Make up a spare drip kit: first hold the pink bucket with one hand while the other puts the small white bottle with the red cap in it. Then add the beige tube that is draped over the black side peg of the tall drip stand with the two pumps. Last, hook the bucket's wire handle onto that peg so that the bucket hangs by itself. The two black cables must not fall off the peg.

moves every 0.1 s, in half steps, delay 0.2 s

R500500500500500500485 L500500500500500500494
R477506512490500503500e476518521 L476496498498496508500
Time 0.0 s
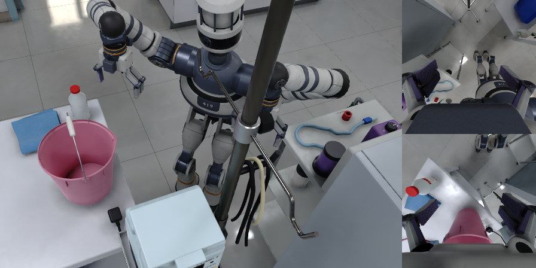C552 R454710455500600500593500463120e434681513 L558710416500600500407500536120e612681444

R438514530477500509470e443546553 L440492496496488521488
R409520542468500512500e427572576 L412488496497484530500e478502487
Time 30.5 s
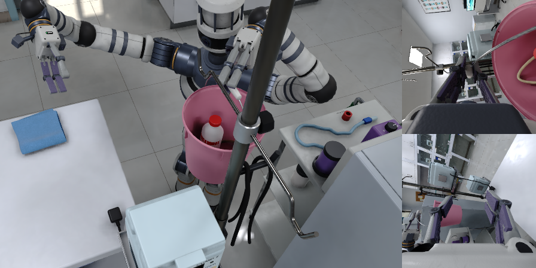C552 R421681429543537418455588515070e414711518 L530644398463511408513599506013e601681439

L593456480498476501500e521490520
L581462468498480501500e516496511
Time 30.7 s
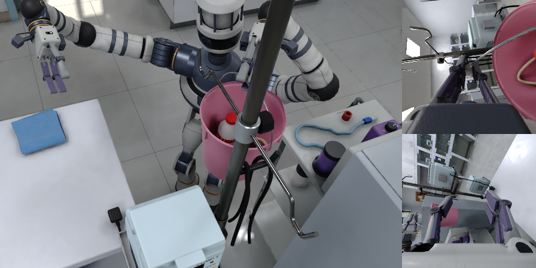C552 R421681429543537418455588515070e414711517 L541639397471511405512599508013e603681440

L561472450499486503500
L547476437499492503500
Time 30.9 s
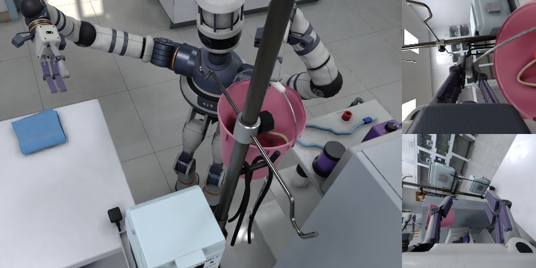C552 R421681430543537418455588515070e414711517 L550635395478511403512599508013e606680443

L534482424
L525486417
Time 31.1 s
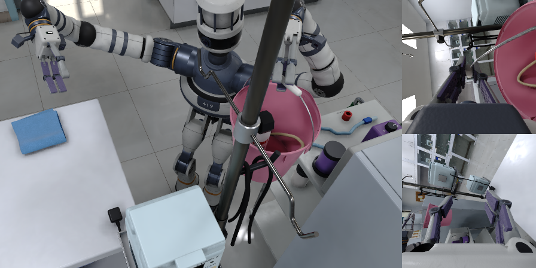C552 R421681429543537418455588515070e414711517 L556632389482511402511599509013e607680443

L512492423498506501500
L500494433498516501500e489516478
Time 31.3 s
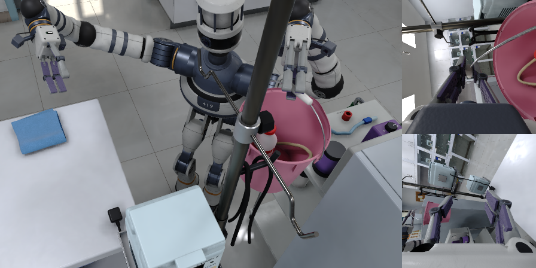C552 R421681429543537418455588515070e414711517 L560630379483511402511599510013e606680442

L493496441498522501500
L488498444498526501500
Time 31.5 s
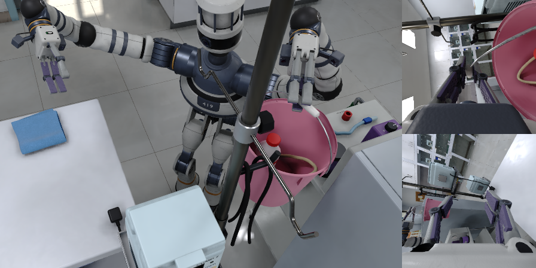C552 R421681429543537418455588515070e414711517 L560630373479511403511599509013e606681441

L486500448498526501500
L487498454498524501500
